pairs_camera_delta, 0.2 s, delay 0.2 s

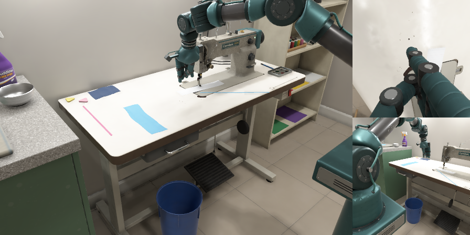R 47 -182 1262, -2 72 69, -52 -59 61, 0, tips 0 15 142, 35 1 154, 12 20 157, -12 20 157, -35 9 156. Camera 1365, 0 -87 -50

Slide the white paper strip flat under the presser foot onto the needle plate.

done
